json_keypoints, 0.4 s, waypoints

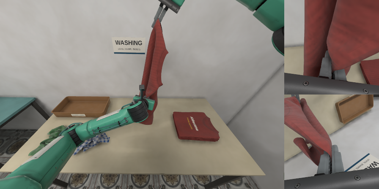R 661 -57 1590, 21 42 -88, 15 88 46, 3. L 602 -30 1226, 90 -23 -37, -28 -95 -10, 3. Base. Head 0 38. Camera 144 0 1608, 79 0 -62, 0 -100 0
{"right": {"points": [635.2, -107.6, 1696.1, 659.2, -66.8, 1585.2, 662.7, -46.8, 1595.7]}, "left": {"points": [494.1, -2.7, 1269.8, 599.0, -41.3, 1224.7, 605.5, -19.6, 1226.9]}, "base": [0.0, 0.0, 0.000], "head": [0.001, 0.663]}

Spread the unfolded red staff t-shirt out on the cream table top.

{"right": {"points": [627.3, -145.8, 1704.4, 660.8, -110.5, 1594.3, 668.6, -94.3, 1603.7]}, "left": {"points": [509.4, 40.6, 1338.7, 611.2, 6.7, 1284.1, 618.5, 24.9, 1290.3]}, "base": [0.1, 0.2, 0.000], "head": [0.001, 0.661]}
